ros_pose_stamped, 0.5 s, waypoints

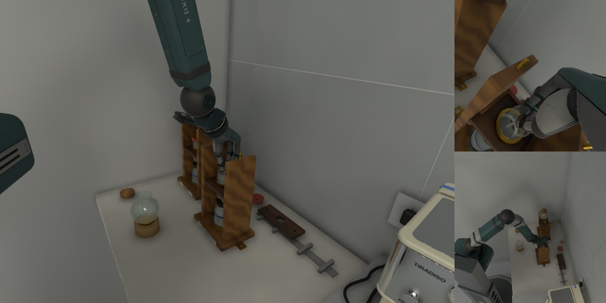R 399 -413 215, 0 0 -100, 61 -79 0, 3, tips 16 35 125, 21 54 126, 4 52 126. Base. Camera -214 -319 540, 90 -14 -41, -13 -99 4
pose: {position: {x: 0.3991, y: -0.4125, z: 0.2149}, orientation: {x: -0.946, y: -0.323, z: 0.000, w: 0.002}}
gripper: {position: 0.0033}
thumb: {thumb_x: 0.0156, thumb_y: 0.0346, thumb_z: 0.1246}
index: {index_x: 0.0210, index_y: 0.0538, index_z: 0.1259}
middle: {middle_x: 0.0039, middle_y: 0.0521, middle_z: 0.1258}
base: {forward: 0.0000, left: 0.0000, turn_left: 0.000}

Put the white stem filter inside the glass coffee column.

pose: {position: {x: 0.3998, y: -0.4129, z: 0.2200}, orientation: {x: -0.946, y: -0.323, z: 0.001, w: 0.002}}
gripper: {position: 0.0029}
thumb: {thumb_x: 0.0159, thumb_y: 0.0336, thumb_z: 0.1247}
index: {index_x: 0.0213, index_y: 0.0548, index_z: 0.1259}
middle: {middle_x: 0.0042, middle_y: 0.0530, middle_z: 0.1257}
base: {forward: 0.0001, left: 0.0000, turn_left: 0.001}
